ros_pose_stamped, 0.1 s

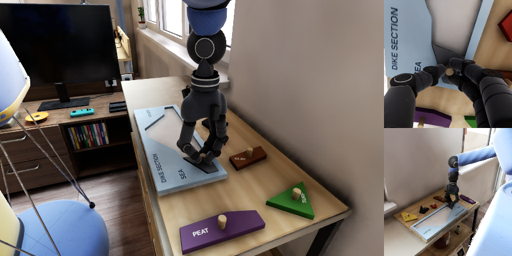R 591 -424 59, 0 0 -100, 100 8 0, 3, tips 0 -15 177, 15 11 178, -15 10 178. Camera 379 -801 388, 38 78 -50, 90 -43 1
pose: {position: {x: 0.5914, y: -0.4237, z: 0.0590}, orientation: {x: 0.679, y: 0.734, z: 0.000, w: 0.003}}
gripper: {position: 0.0033}
thumb: {thumb_x: 0.0000, thumb_y: -0.0152, thumb_z: 0.1770}
index: {index_x: 0.0152, index_y: 0.0112, index_z: 0.1779}
middle: {middle_x: -0.0152, middle_y: 0.0102, middle_z: 0.1778}

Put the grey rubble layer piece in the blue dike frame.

pose: {position: {x: 0.5919, y: -0.4237, z: 0.0585}, orientation: {x: 0.679, y: 0.734, z: 0.000, w: 0.003}}
gripper: {position: 0.0052}
thumb: {thumb_x: 0.0000, thumb_y: -0.0162, thumb_z: 0.1770}
index: {index_x: 0.0152, index_y: 0.0132, index_z: 0.1779}
middle: {middle_x: -0.0152, middle_y: 0.0122, middle_z: 0.1778}
